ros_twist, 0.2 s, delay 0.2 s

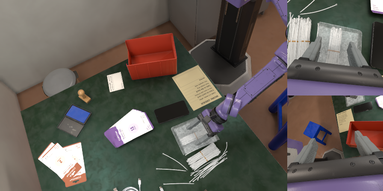R 416 -22 380, 2 77 -64, 95 -21 -22, 94. L 653 461 31, 70 -18 -69, -25 -97 0, 66. Camera 937 733 1068, -19 -47 -86, -80 59 -14

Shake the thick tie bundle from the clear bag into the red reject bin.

right_twist: {linear: {x: 0.000, y: 0.000, z: 0.000}, angular: {x: 0.00, y: 0.00, z: 0.00}}
right_gripper: {position: 0.094}
left_twist: {linear: {x: 0.000, y: 0.001, z: -0.023}, angular: {x: 0.00, y: 0.00, z: 0.00}}
left_gripper: {position: 0.066}
